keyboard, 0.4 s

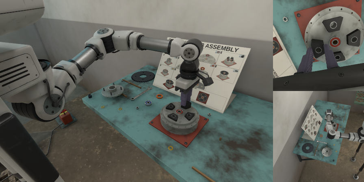R 178 405 511, 0 100 0, -71 0 -70, 27. Base. Camera 500, -5 55 83, 100 9 0

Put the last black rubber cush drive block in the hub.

> f14 x2
